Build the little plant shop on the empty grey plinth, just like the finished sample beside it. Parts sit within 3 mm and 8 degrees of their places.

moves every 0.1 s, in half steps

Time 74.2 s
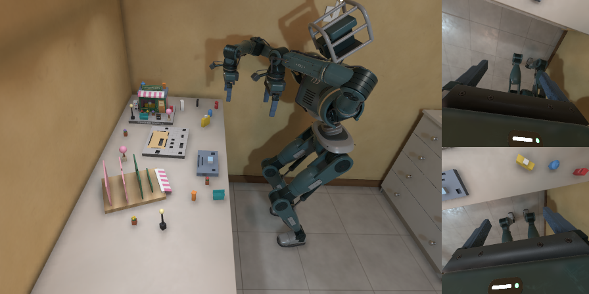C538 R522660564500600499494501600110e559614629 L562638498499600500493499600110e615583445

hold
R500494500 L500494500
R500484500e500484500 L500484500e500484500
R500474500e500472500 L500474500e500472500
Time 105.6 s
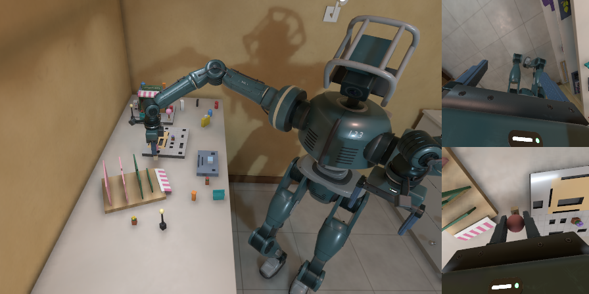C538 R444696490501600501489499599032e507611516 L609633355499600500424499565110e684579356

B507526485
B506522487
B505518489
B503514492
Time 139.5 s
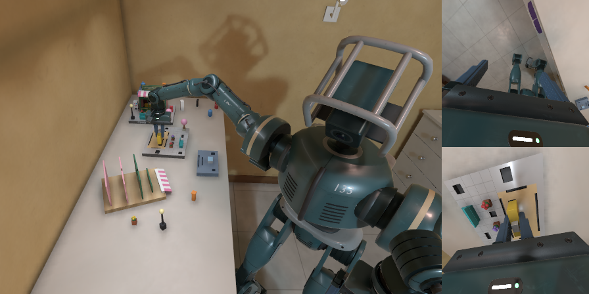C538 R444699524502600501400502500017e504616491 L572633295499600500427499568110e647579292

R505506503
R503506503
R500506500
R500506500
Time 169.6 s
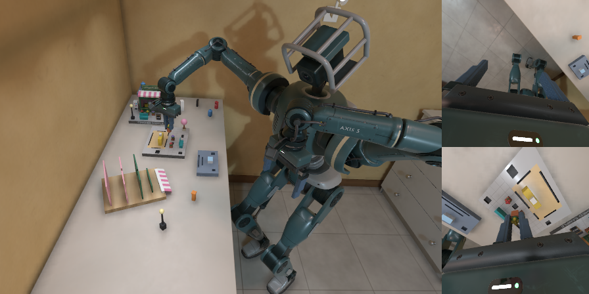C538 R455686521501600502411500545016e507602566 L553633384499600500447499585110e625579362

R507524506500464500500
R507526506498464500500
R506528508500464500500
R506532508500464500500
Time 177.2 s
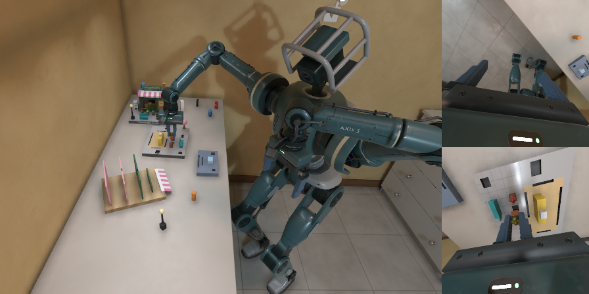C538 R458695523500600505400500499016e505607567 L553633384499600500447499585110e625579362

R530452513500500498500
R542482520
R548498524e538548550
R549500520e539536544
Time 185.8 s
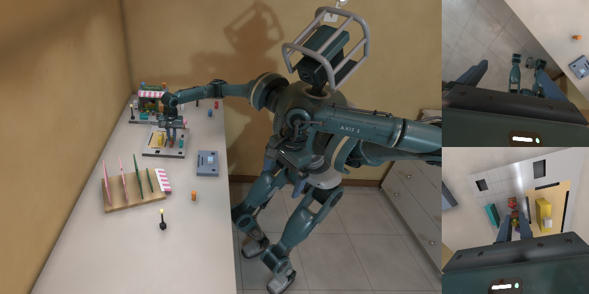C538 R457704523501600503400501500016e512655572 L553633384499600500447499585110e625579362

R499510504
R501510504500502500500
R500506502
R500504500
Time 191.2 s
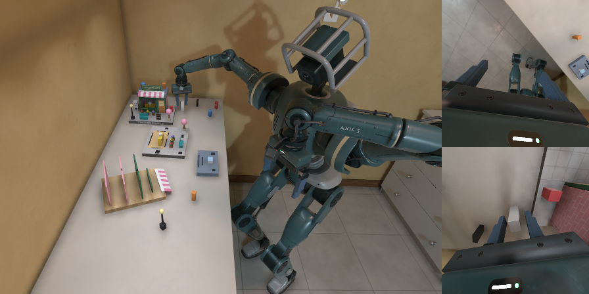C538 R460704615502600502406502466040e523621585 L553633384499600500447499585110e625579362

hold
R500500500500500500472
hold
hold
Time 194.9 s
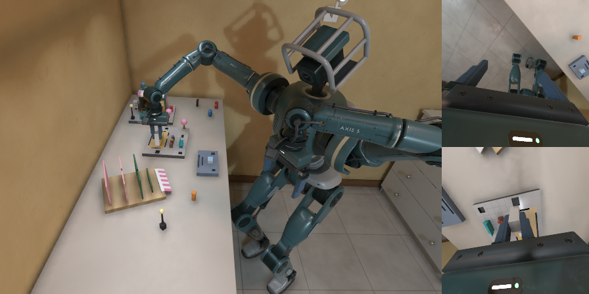C538 R443693505502600503400502499019e495602547 L553633384499600500447500585110e625579362

R496550491
R498530500
hold
hold
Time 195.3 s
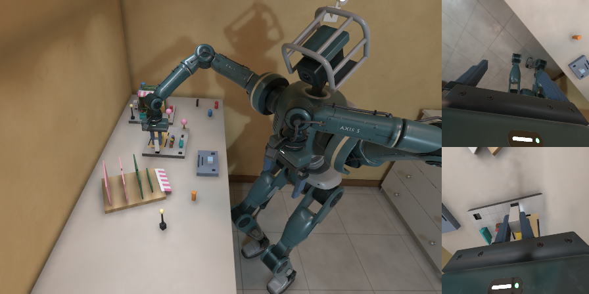C538 R443698505502600502400502500019e493605545 L553633384499600500447499585110e625579362

hold
R500500500
R499502498
R499506496
R499508494
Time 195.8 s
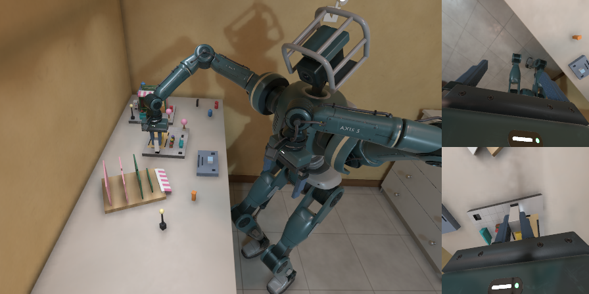C538 R443699504502600502400502500019e493605544 L553633384499600500447499585110e625579362

R499506496
R499506498
R500506500
R500506500
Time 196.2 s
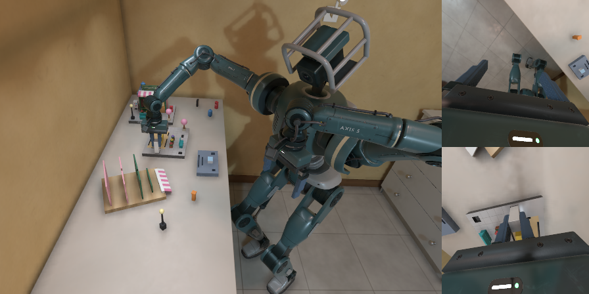C538 R443700504501600502400501500019e492606544 L553633384499600500447499585110e625579362

R500506500
R500504500
R500506500
R500510500
R500514500
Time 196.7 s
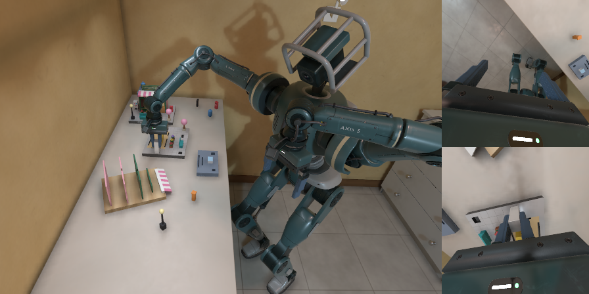C538 R443701504501600502400501500019e492606543 L553633384499600500447499585110e625579362

R500516502
R498502500
hold
hold
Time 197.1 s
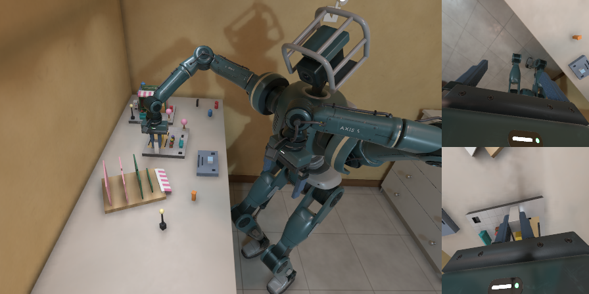C538 R443701504502600502400502500019e492606543 L553633384499600500447499585110e625579362

R500502500
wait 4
R500500500
hold
hold
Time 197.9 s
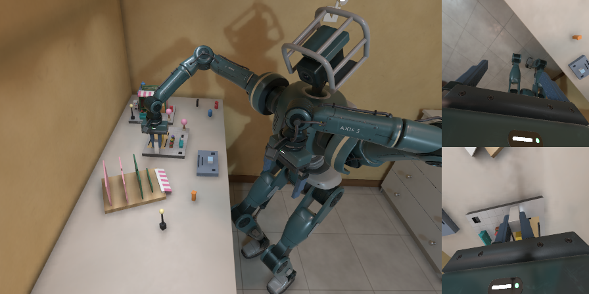C538 R443701504501600502400501500019e492606543 L553633384499600500447499585110e625579362

R500500502
hold
hold
R499502498
hold
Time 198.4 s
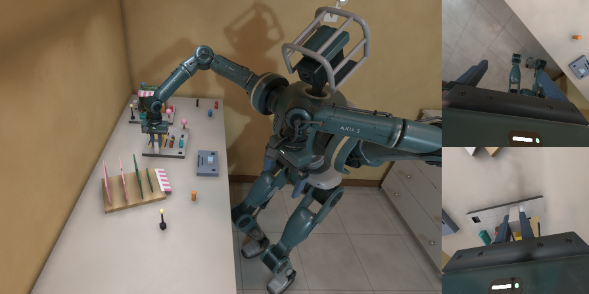C538 R443701504502600502400502500019e492606543 L553633384499600500447499585110e625579362

hold
R500502498
R500504500
hold
R500506500
R500510500
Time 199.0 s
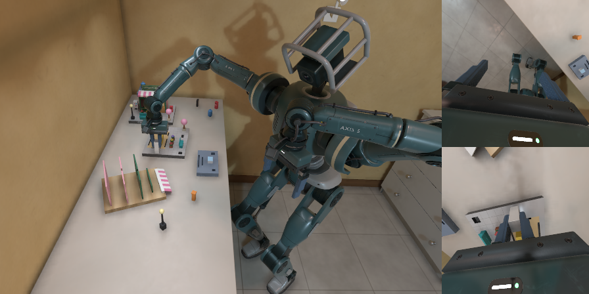C538 R443701504501600502400501500019e492606543 L553633384499600500447499585110e625579362

R500514500
R500518500
R498502500
hold
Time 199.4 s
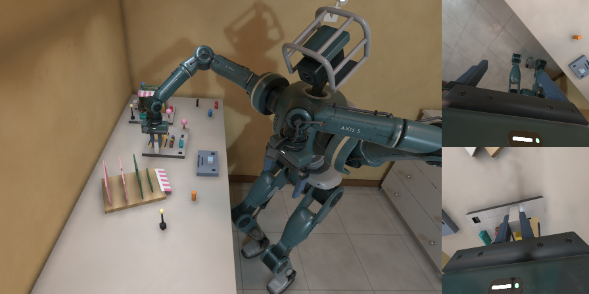C538 R443701504502600502400502500019e492606543 L553633384499600500447499585110e625579362

R500502500
hold
hold
hold
R500498500
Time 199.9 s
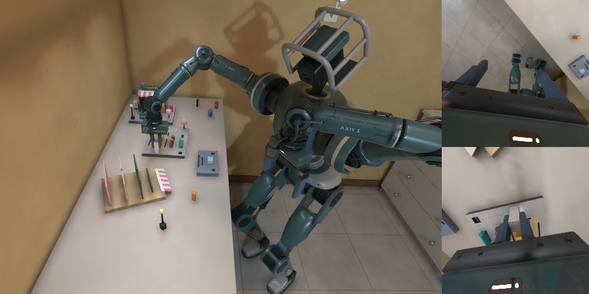C538 R443701504501600502400501500019e492606543 L553633384499600500447499585110e625579362

R500494500
hold
hold
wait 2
R500502500500498500500
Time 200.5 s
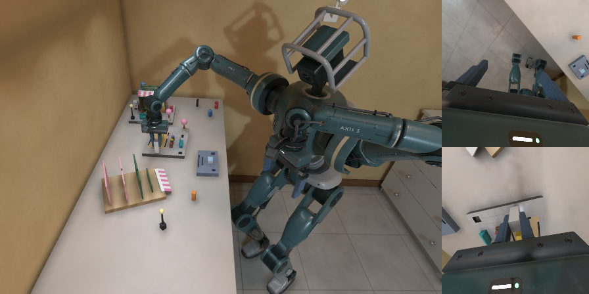C538 R443700504501600502400501500019e492606544 L553633384499600500447499585110e625579362

hold
R500504502
R500504502
hold
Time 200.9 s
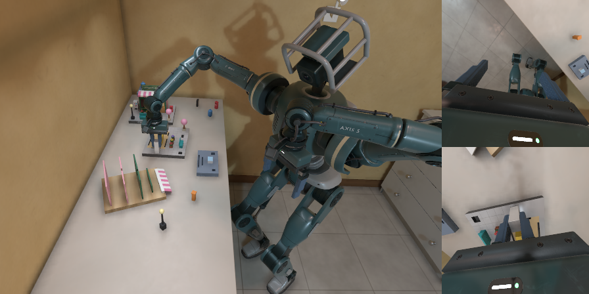C538 R443701504502600502400502499019e492606544 L553633384499600500447499585110e625579362

R500502500
R499502498
R500502498
R500504498
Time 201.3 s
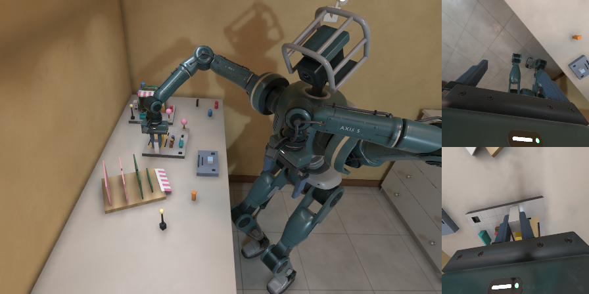C538 R443701504502600502400502499019e492606543 L553633384499600500447499585110e625579362

R502504499
hold
R502500500
R500500502
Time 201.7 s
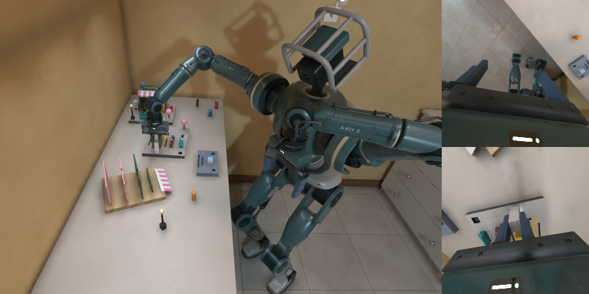C538 R443701504501600502400501499019e492606544 L553633384499600500447499585110e625579362

hold
R500502502
R500506500
R500508500
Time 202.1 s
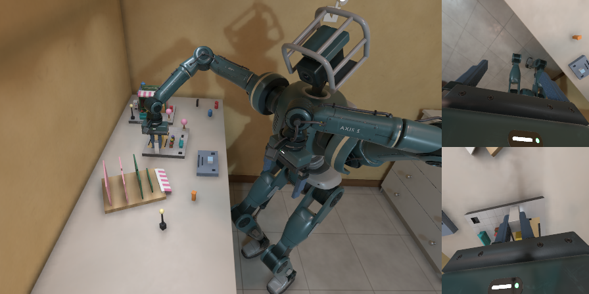C538 R443702504501600502400501499019e492607544 L553633384499600500447499585110e625579362

R500510500
R500510500
R500510500
hold
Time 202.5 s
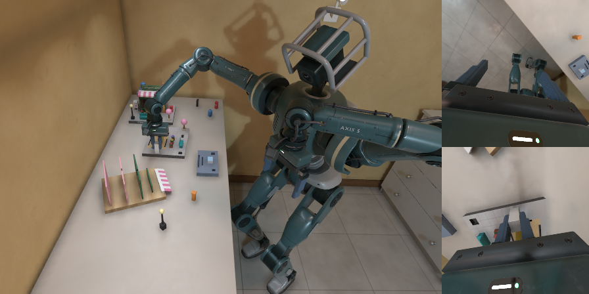C538 R443704504501600502400501499019e491607543 L553633384499600500447499585110e625579362

hold
hold
R500504500500500500514
hold
R500502500
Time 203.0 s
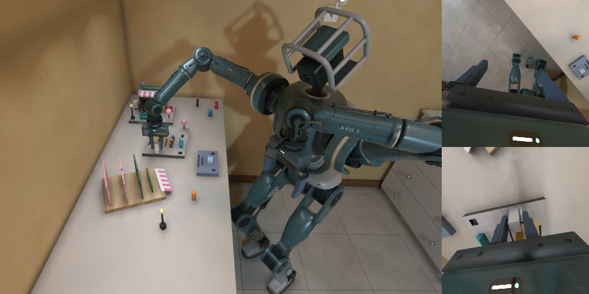C538 R443704504501600502400501499033e491608543 L553633384499600500447499585110e625579362

hold
hold
hold
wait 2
R500474500
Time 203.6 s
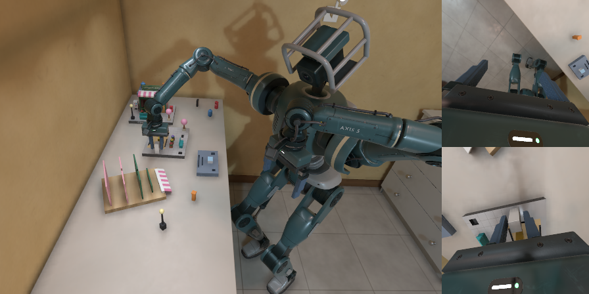C538 R443704504502600502400502499033e491608543 L553633384499600500447499585110e625579362

R501450504500502500513
R506438518500506500500
R512442536500514500500
R518450562500524500500
